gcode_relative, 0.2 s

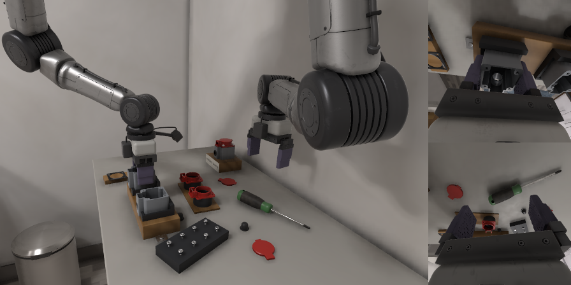R 319 -199 134, 0 0 -100, -57 -82 0, 94. L 197 104 73, 0 0 -100, -71 -70 0, 52. Base. Camera -353 -271 372, 91 30 -30, 33 -94 4

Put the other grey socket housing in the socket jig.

T2 G91 G1 X-0.3 Y0.0 Z-4.0 A0.0 B0.0 C0.0 S42.7
